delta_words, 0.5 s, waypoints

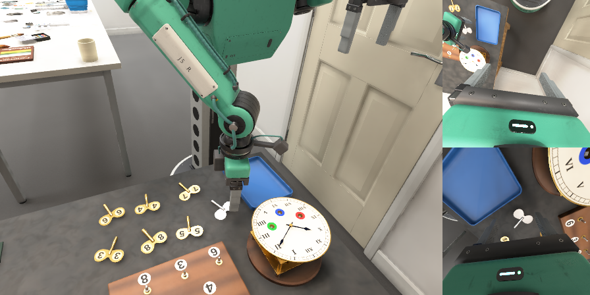R 45 478 465, 0 100 0, 7 1 -100, 82. L 295 160 579, 0 100 0, 86 0 52, 110. Camera 530, 3 60 80, 100 -4 0

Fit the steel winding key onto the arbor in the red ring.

R right 2 down 21 near 7 cw 1 close 44 L right 1 tipaway 0
